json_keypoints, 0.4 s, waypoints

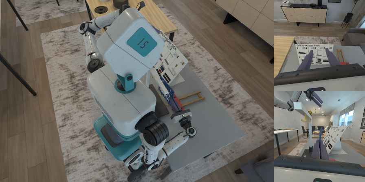R 389 -69 188, 31 95 3, 94 -31 -13, 4. L 512 272 491, 73 -22 -65, -16 -98 14, 56. Base. Camera -178 -394 1190, 35 43 -83, 78 -63 0
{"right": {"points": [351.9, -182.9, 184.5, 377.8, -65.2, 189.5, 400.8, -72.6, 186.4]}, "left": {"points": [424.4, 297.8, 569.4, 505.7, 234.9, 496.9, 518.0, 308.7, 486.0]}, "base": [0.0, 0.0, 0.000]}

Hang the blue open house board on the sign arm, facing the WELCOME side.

{"right": {"points": [275.2, -155.2, 191.1, 298.9, -37.4, 198.0, 318.1, -42.9, 197.9]}, "left": {"points": [424.2, 298.1, 569.7, 505.5, 235.2, 497.2, 517.8, 308.9, 486.3]}}
